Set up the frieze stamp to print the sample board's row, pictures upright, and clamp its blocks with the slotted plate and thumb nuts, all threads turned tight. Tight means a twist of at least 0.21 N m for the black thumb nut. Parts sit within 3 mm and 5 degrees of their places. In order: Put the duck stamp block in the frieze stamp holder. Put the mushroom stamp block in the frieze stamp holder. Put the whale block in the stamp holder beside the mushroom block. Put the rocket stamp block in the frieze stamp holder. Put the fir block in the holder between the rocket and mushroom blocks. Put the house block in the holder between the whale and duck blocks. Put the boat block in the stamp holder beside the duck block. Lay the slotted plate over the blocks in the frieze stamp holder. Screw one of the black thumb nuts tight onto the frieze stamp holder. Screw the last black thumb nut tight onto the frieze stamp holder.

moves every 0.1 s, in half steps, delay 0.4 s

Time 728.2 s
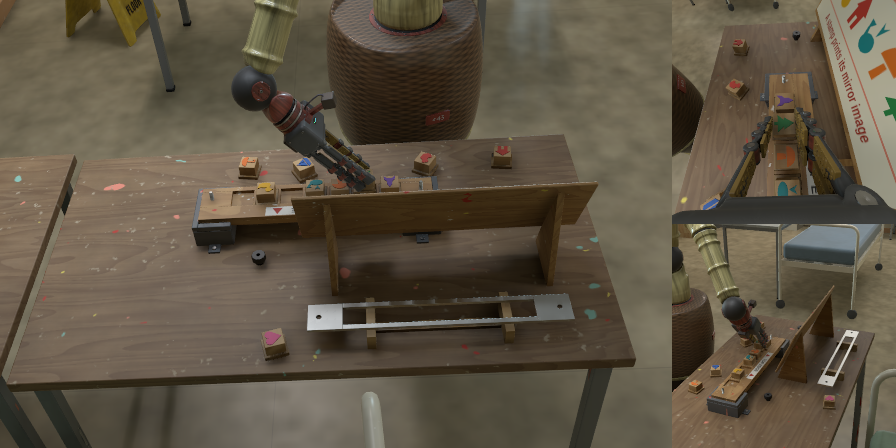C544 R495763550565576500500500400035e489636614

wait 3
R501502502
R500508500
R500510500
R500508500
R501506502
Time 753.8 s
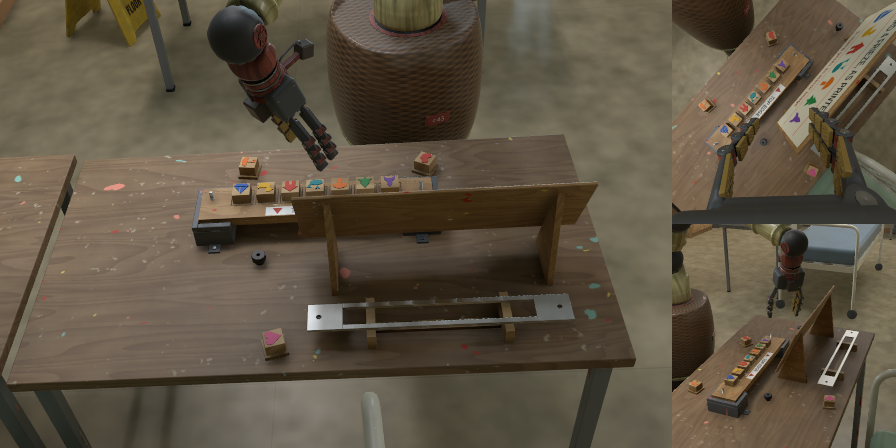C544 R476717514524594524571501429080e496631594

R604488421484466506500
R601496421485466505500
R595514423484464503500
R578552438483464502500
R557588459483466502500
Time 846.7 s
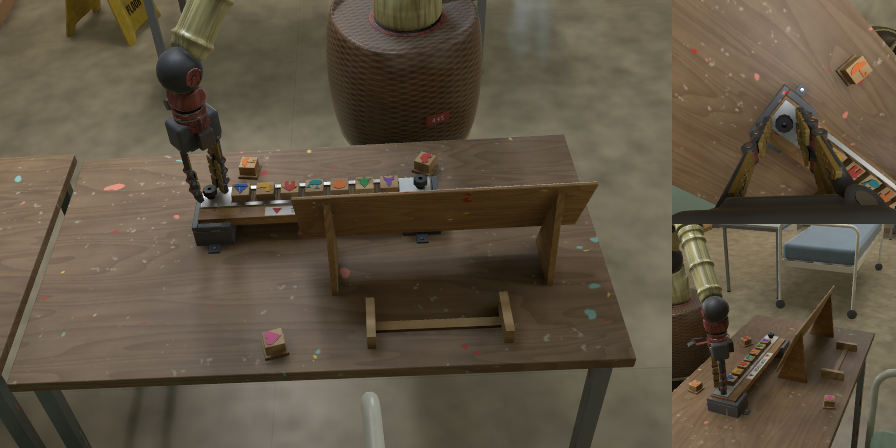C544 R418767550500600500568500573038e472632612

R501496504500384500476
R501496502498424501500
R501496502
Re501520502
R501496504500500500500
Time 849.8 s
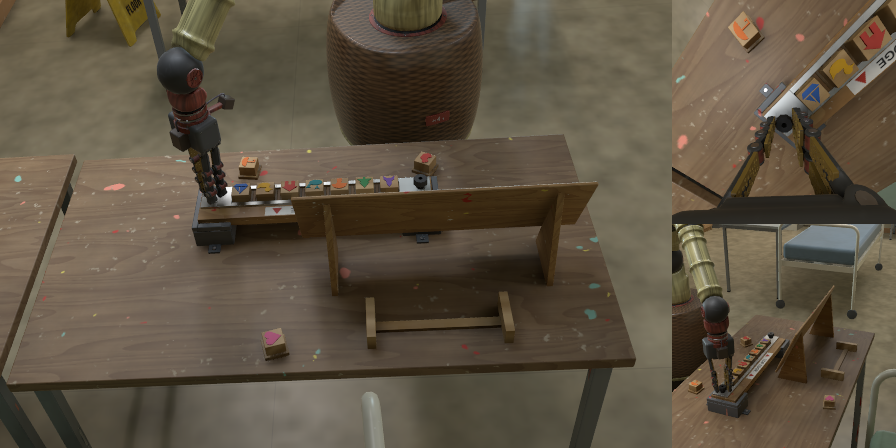C544 R419768550500600500564500423027e472633612

R495496504501624502500
R495496504501624502500
R497496505501624502500
R497496505503624500500
R497496505503624500500
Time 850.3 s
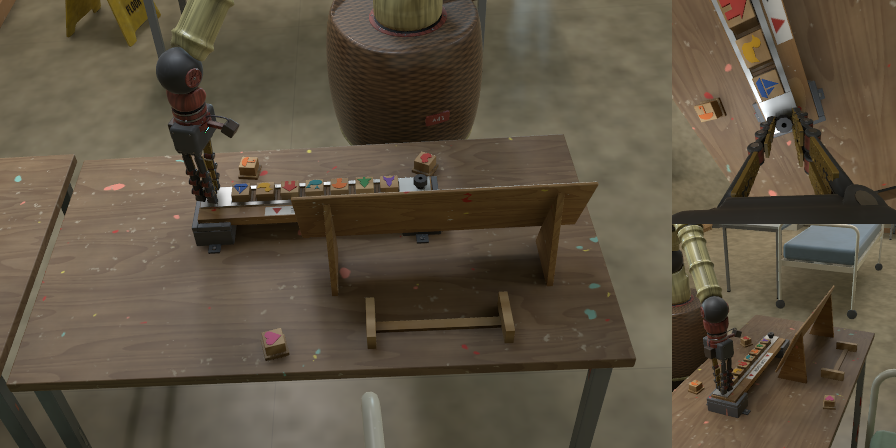C544 R419768549501600499458500409026e472633612

R497496505503624500500
R498496507503616500500
R500496506503576500500
hold
R500496506
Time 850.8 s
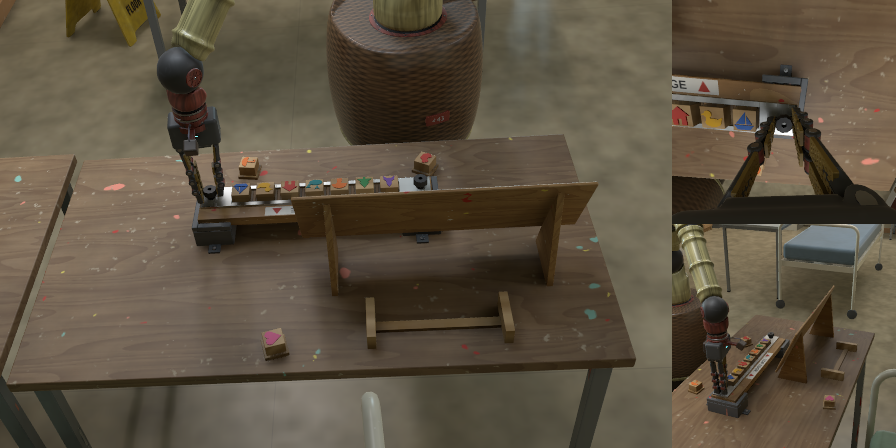C544 R418768549500600499400500498026e472632612

hold
R500496506503500500511
hold
hold
hold
hold
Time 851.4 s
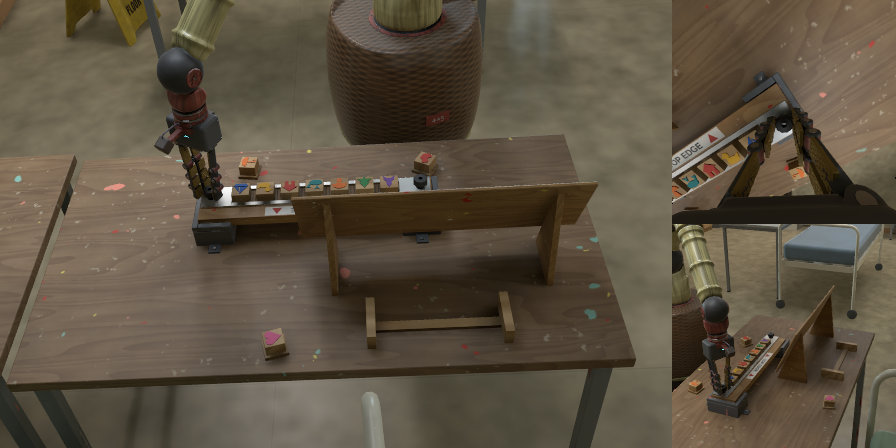C544 R418768549500600499414500552026e472632612

hold
R500496503500498500500
hold
R501498502500492500500
R503496503500454500500
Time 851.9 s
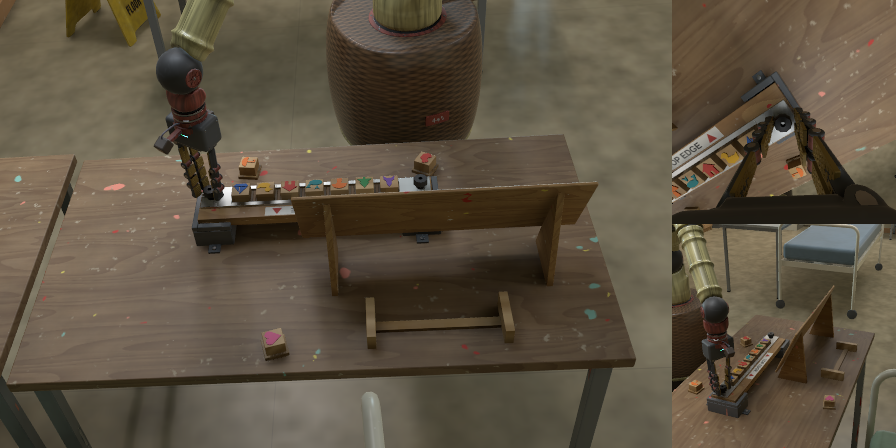C544 R418768550500600500415500552038e472633612

R503496503500410500500
R501496502500388500500
R501496502500384500500
R501496502499384498500
R501496504499384498500
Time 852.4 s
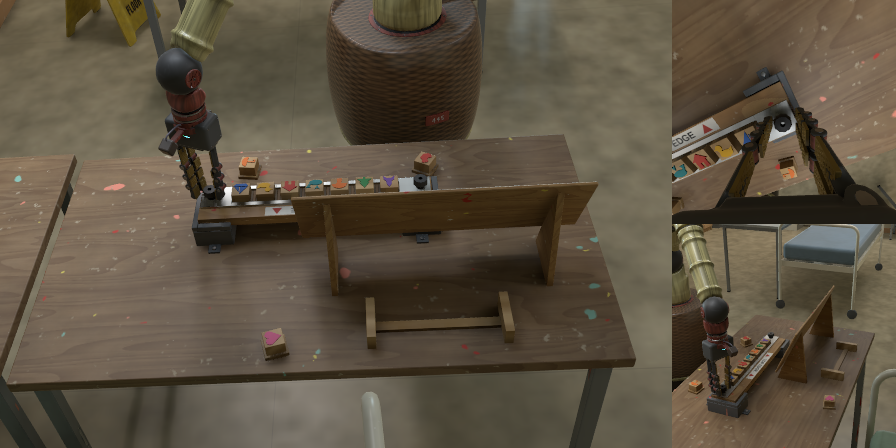C544 R418768550500600500405500532038e472633612

R501496504499386498500
R501496504498386501500
R501496502498384501500
R501498502500384500500
R501496502500384500500
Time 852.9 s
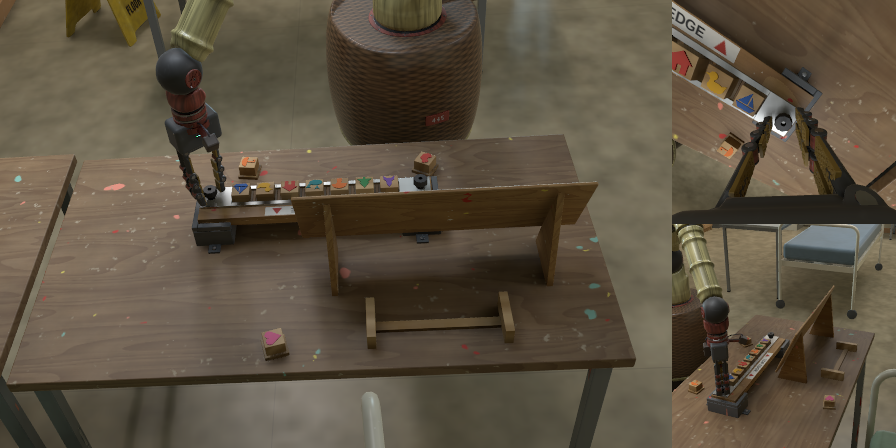C544 R418768550500600500425500434038e472633612

R501496504500384500500
R501496504500384500500
R501496504500384500500
R501496502500384500500
R501496502500392500476
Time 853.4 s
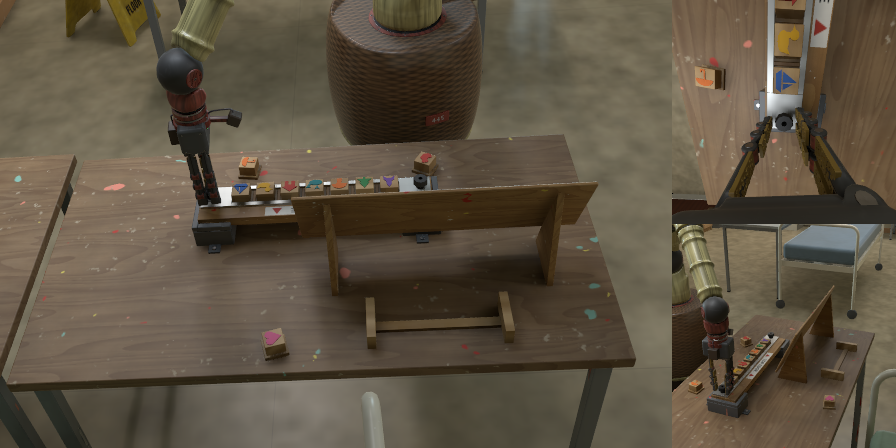C544 R418768549500600500520500402038e472633612

R501498502500432500500
R501498502500474500500
hold
Re501514504
hold
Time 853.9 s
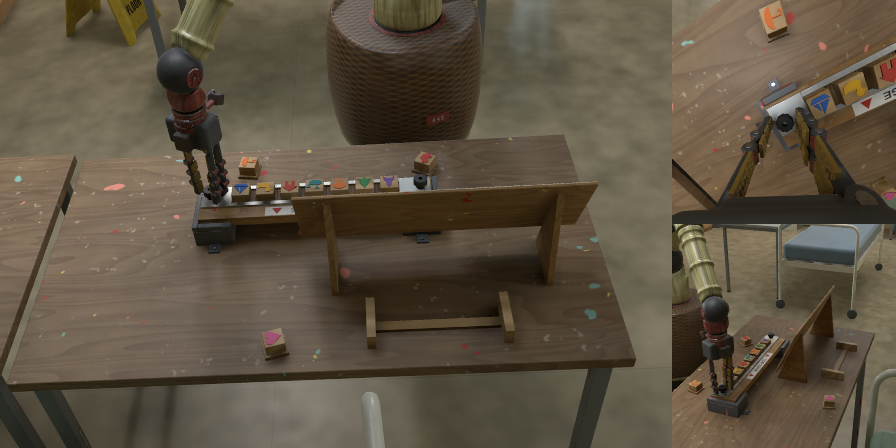C544 R418768549500600500594500466038e472632612

hold
hold
hold
hold
hold
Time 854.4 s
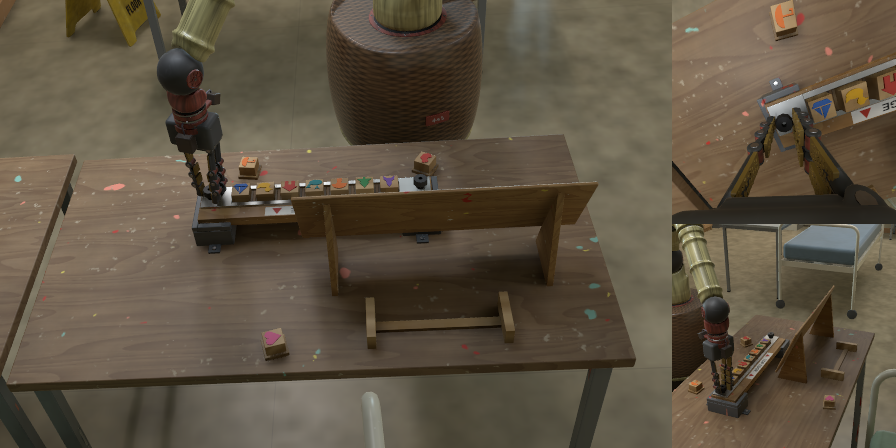C544 R418768549500600500595500468027e472633612

hold
R498494504500542500500
R498494504500586500500
R500494503500608500500
R500494503500610500500
R500494503500610500500
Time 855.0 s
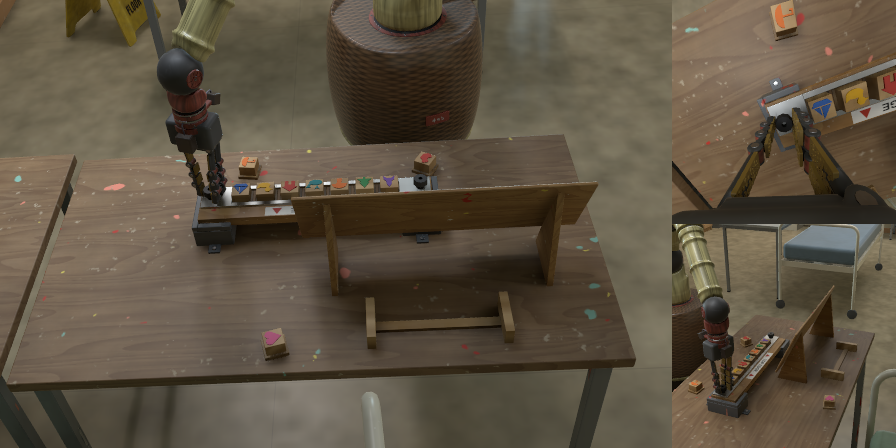C544 R418768549500600500594500465026e472633612

R500494503500610500500
R500494503500610500500
R500494503500608500500
R500494503501608502500
R500494503501606502500
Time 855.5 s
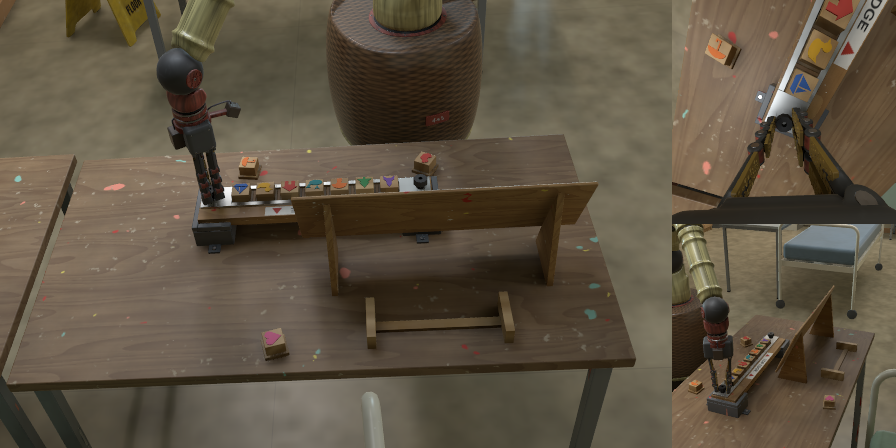C544 R418768549500600500536500407026e472633612

R498494504500590500500
R498494504500570500500
R498494504500562500500
R497494503501562502500
R498494504501562502500
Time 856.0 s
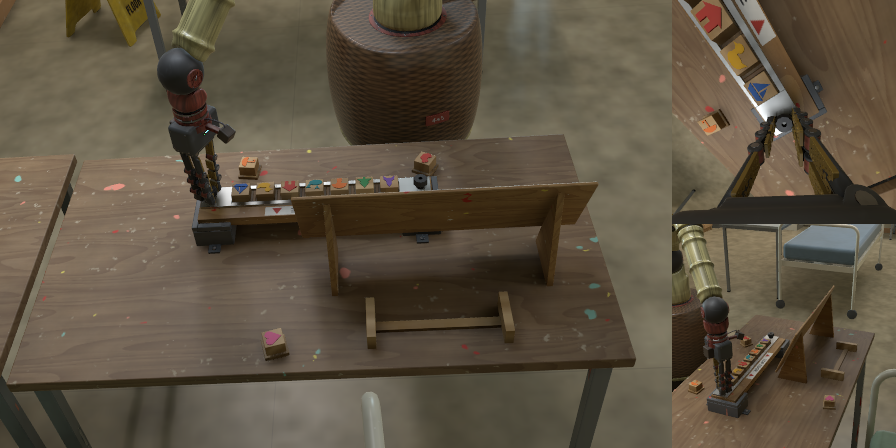C544 R418768549500600500443500418026e472633612

R498494504500562500500
R498494504500562500500
R497494505500562500500
R498494504501560502500
R497494503501558502500
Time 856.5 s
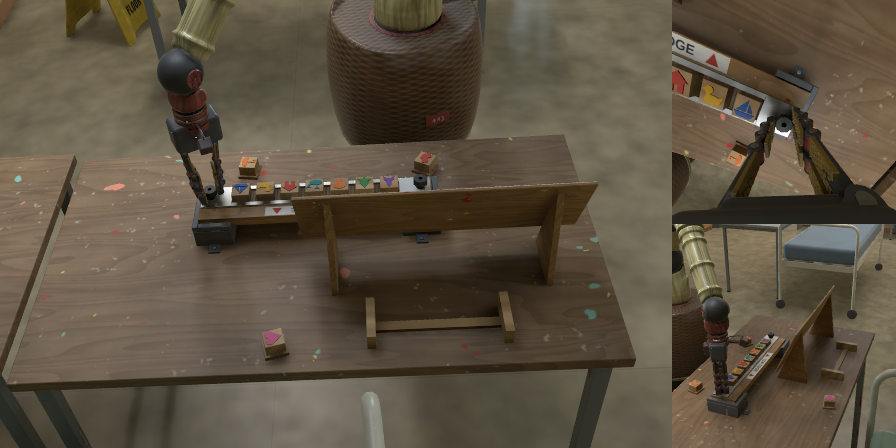C544 R418768549500600500408500461027e472633612

R498494504500538500500
R498494504500518500500
hold
hold
R498494504500502500515
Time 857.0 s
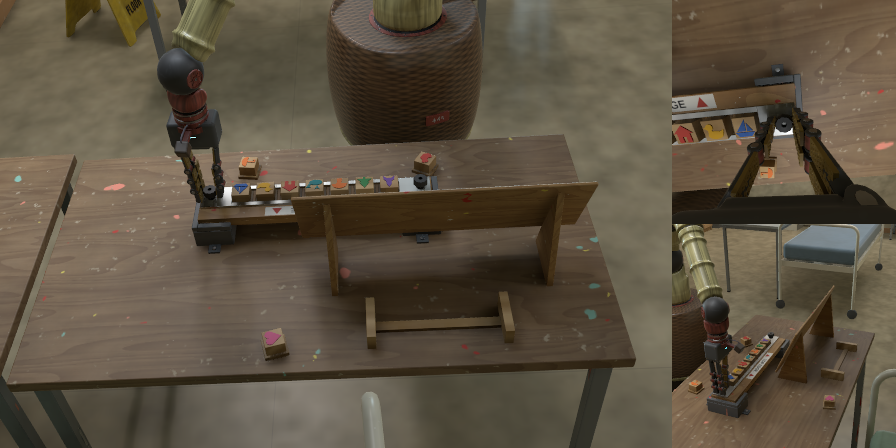C544 R418768549500600500401500511027e472633612

Re503512500
hold
hold
hold
hold
